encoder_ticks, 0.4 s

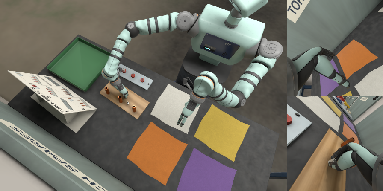R joints 53 73 -62 68 147 -71 -61, 507 -400 28, -1 0 -100, 35 94 0, 9, tips 13 29 104, 17 50 105, 3 51 105. L joints 76 6 -24 85 76 -147 104, 552 -19 267, 0 0 -100, -100 0 0, 81, tips 13 10 103, 18 -89 104, 3 -89 105. Torso joints 279. Base. Camera 874 -79 1028, -38 -19 -91, -47 88 2
2647,2875,1346,2826,3725,1242,1360,9,13,29,104,17,50,105,3,51,105,2910,2118,1778,3016,2913,374,3235,81,13,10,103,18,-89,104,3,-89,105,279,0,0,2048

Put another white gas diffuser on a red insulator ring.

2656,2889,1349,2840,3727,1233,1377,0,13,36,102,17,46,103,4,48,104,2910,2118,1778,3016,2913,374,3235,81,13,10,103,18,-89,104,3,-89,105,279,0,0,2048
